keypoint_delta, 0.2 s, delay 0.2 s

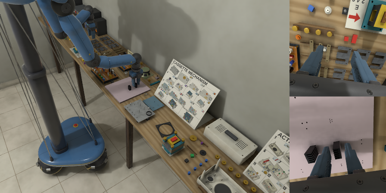R -23 1034 1341, 0 100 0, 81 0 59, 31. L -426 887 1816, 0 100 0, -57 0 82, 60. Base. Camera 1068, 3 65 76, 100 -4 0

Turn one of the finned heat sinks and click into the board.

R500500500523501517478501484 L500500500 B500500500
